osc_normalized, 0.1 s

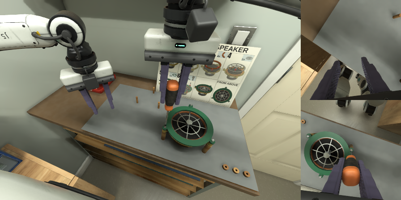R 387 28 252, 0 0 -100, -12 99 0, 29. L 380 266 150, 0 0 -100, 66 -75 0, 49. Base. Head 15 45. Camera 149 21 477, 68 18 -71, 26 -97 0

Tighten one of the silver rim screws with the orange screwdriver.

[0.001, 0.000, -0.010, 0.000, 0.000, 0.178, 0.70, 0.000, 0.000, 0.000, 0.000, 0.000, 0.000, 0.24, 0.000, 0.000, 0.000, 0.000, 0.000]
